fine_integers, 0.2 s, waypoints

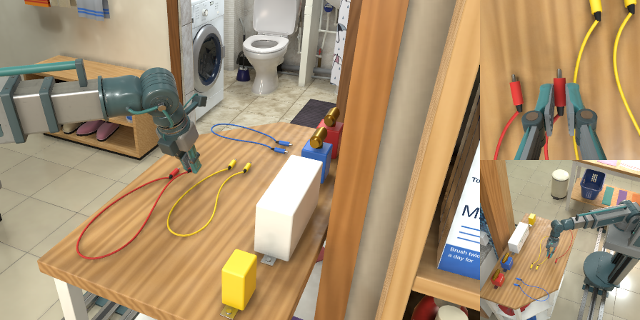R 501 436 49, 3 41 -91, 100 -9 0, 11. Base. Camera 946 -308 575, -34 79 -51, 91 41 2
50061,43628,4946,-20875,-18980,-4428,1103,0,0,0

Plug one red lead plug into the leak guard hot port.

52191,43278,6277,-23015,-16753,-5032,0,3,-2,2
